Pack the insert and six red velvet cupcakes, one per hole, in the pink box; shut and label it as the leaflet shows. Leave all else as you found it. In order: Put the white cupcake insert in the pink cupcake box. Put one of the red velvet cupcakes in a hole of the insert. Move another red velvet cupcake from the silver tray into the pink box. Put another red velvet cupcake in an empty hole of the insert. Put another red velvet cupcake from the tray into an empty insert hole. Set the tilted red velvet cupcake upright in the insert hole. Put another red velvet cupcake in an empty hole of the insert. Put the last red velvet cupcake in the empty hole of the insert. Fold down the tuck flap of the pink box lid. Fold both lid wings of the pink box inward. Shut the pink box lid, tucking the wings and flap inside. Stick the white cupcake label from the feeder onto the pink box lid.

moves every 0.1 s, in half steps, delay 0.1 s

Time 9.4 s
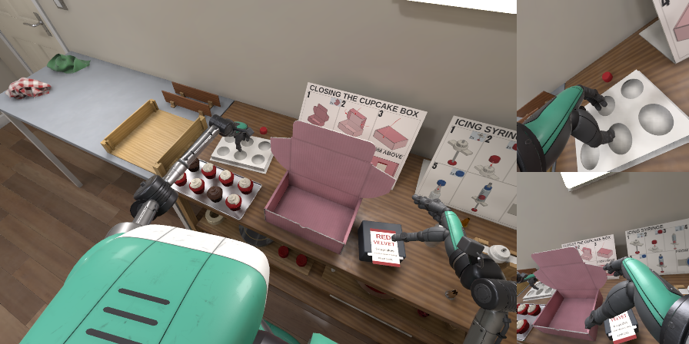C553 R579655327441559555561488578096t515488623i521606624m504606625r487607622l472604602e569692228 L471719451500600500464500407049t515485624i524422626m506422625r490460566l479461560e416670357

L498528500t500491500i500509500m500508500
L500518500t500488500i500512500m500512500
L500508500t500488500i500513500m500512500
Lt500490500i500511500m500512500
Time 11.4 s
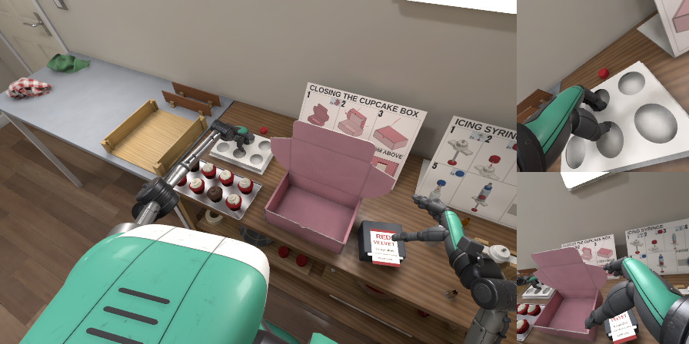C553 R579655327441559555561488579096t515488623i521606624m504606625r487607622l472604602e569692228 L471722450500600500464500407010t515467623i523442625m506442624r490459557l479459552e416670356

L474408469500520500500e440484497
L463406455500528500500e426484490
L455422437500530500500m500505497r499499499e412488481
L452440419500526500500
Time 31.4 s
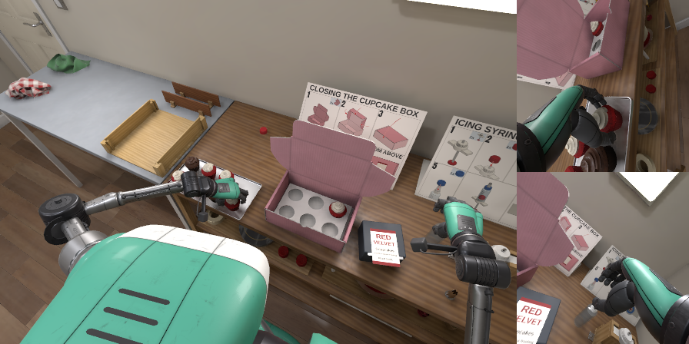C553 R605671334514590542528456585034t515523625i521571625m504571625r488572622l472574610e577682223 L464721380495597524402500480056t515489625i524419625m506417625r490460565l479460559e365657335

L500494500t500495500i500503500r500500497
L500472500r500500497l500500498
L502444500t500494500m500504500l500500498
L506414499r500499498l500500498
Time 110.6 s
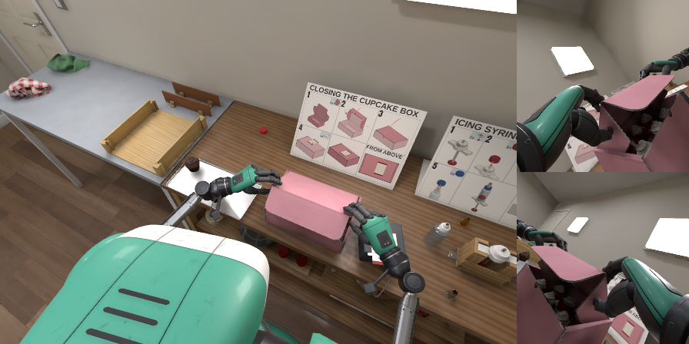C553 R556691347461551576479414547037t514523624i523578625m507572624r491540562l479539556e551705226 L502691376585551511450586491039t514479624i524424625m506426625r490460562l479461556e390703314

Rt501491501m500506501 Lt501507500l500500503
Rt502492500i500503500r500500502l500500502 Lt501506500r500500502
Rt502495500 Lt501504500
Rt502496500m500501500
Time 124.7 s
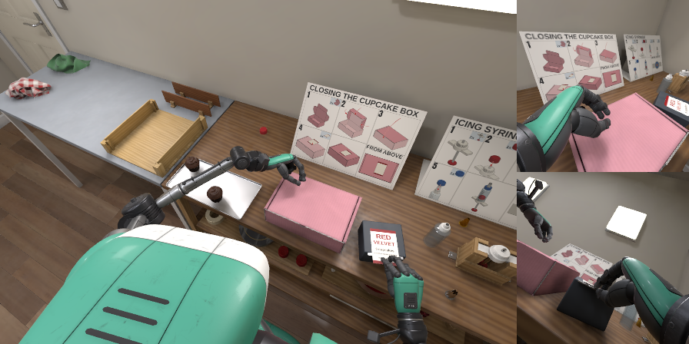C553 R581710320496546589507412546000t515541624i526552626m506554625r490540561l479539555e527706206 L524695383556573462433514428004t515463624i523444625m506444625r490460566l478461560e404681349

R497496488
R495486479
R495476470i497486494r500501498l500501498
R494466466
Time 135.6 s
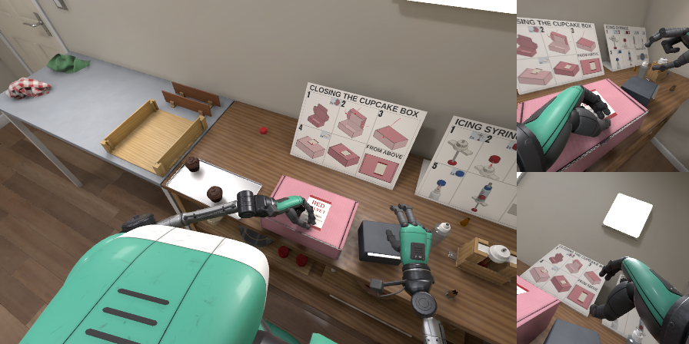C553 R581682339498556583516418555060t515509624i524584626m506584625r490540566l479540560e571676202 L529705348556574462433514427004t515463625i523444625m506444625r490460566l479461560e401691339

L491432512t500516500i500484500m500482500
L477432526t500518500i500482500m500482500
L456444549t500519500i500482500m500484500
L440460567
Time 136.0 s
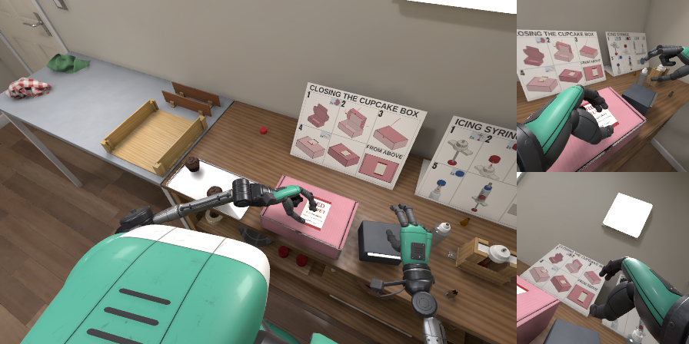C553 R582682339498556583516418555060t515509624i524584626m506584625r490540566l479540560e571676202 L526693352556574462433514427040t515480625i523426625m506424626r490460566l479461560e401688342

L432472577
L430476580500502498500e442452505
L430478580
L430476580
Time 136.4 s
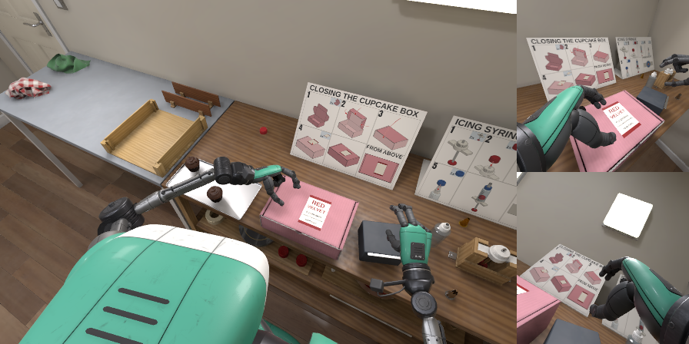C553 R581682339498556583516418555060t515509624i524584626m506584625r490540566l479540560e571676202 L512687368556574462433514427059t515491625i523416625m506416626r490460566l479461560e390679345

L430478578
L432478577
L438482570
L450484557
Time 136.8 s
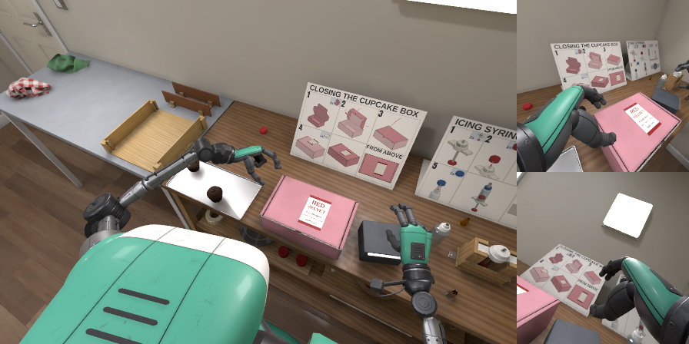C553 R582682339498556583516418555060t515509624i524584626m506584625r490540566l479540560e571676202 L497683385556574462433514427060t515491625i523416625m506416626r490460566l479461560e383672344

L465490537
L482492521
L494498508
hold
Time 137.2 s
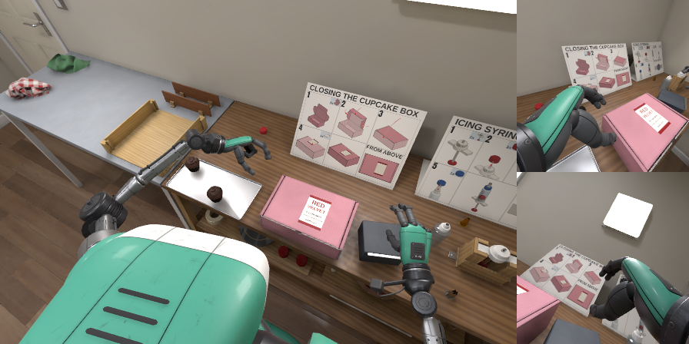C553 R582682339498556583516418555060t515509624i524584626m506584625r490540566l479540560e571676202 L491681392556574462433513427060t515491625i523416625m506416626r490460566l479461560e381670344

L500500500
hold
hold
hold
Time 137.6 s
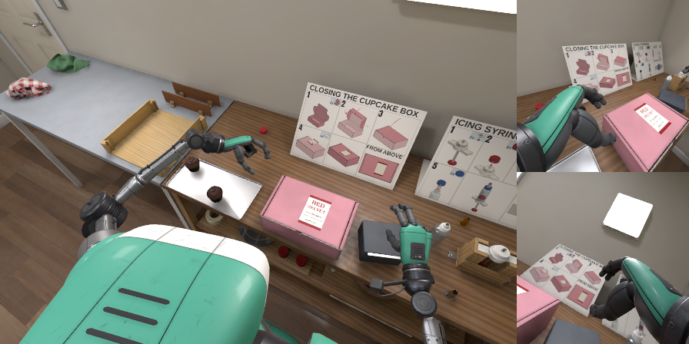C553 R582682339498556583516418555060t515509624i524584626m506584625r490540566l479540560e571676202 L491681392556574462433513427060t515491625i523416625m506416626r490460566l479461560e381670344

hold
hold
hold
hold
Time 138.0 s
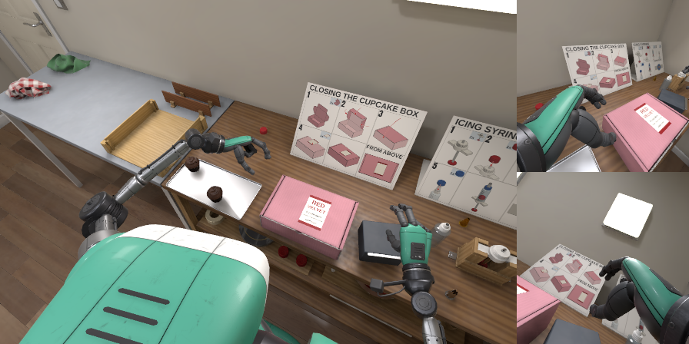C553 R582682339498556583516418555060t515509624i524584626m506584625r490540566l479540560e571676202 L491681392556574462433513427060t515491625i523416625m506416626r490460566l479461560e381670344

done
